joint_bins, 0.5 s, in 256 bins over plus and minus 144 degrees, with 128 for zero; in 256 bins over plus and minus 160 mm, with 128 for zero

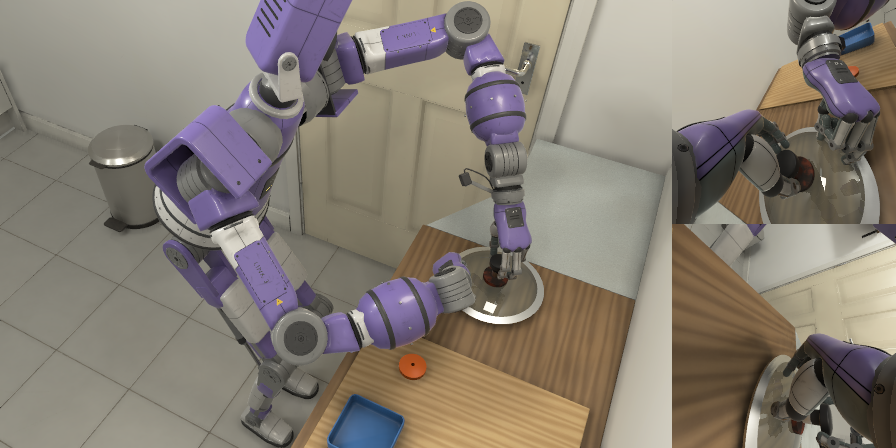R joints 72 24 -58 88 -89 65 72, 480 59 32, 40 46 -80, -75 66 0, 26, tips 12 18 124, 14 76 125, 6 43 73, -10 40 65. L joints 134 41 -133 101 96 -21 4, 534 115 84, 0 1 -100, -63 77 1, 48, tips 15 -15 125, 24 -79 126, 6 -78 125, -10 -40 66. Torso joints 430. Base. Camera 637 -804 1098, -33 61 -72, 88 47 0

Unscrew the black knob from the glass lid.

128 128 128 128 128 128 128 68 128 128 128 128 128 128 128 128 128 128 128 128 109 127 155 110 148 98 72 129 128 128 128 128 128 128 128 128 128 128 128 128 128 128 128 128
